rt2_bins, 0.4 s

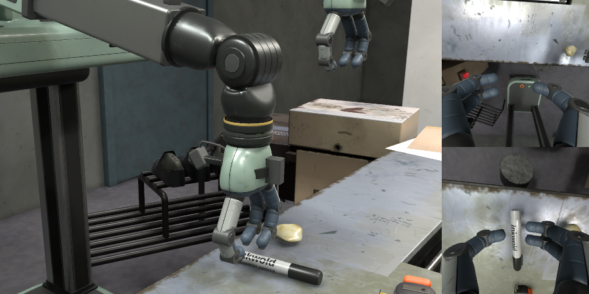R 702 -160 17, 0 0 -100, -15 99 0, 29, tips 0 -23 129, 12 23 130, -12 23 130. L 664 157 221, 0 0 -100, 0 -100 0, 51, tips 0 35 132, 12 -34 133, -12 -34 133. Camera 1060 -667 327, -60 76 -26, 78 62 0

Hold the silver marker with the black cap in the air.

0 128 128 121 128 128 128 194 128 128 128 128 128 128 128 128 128 128 128 128 128 128 128 151 128 128 128 128 128 128 128 128 128
